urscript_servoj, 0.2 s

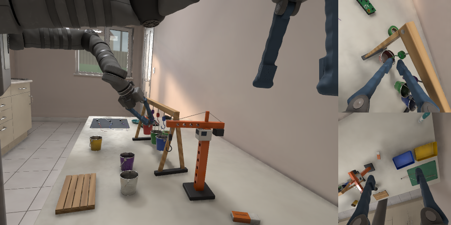R joints 99 10 75 73 36 133 78, 451 -652 1120, 0 0 -100, -52 -85 0, 124. L joints 98 6 -118 102 -155 85 -51, 589 -38 914, 66 1 -75, 51 -74 44, 14. Camera 151 -777 1114, 59 79 -18, 81 -58 8
servoj([1.7299, 0.1776, 1.3129, 1.2666, 0.6337, 2.3172, 1.3647]) # right
rq_move(0) # right
servoj([1.7184, 0.1129, -2.0576, 1.7761, -2.7122, 1.4804, -0.8948]) # left
rq_move(227) # left

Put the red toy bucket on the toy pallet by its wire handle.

rq_move(255) # left
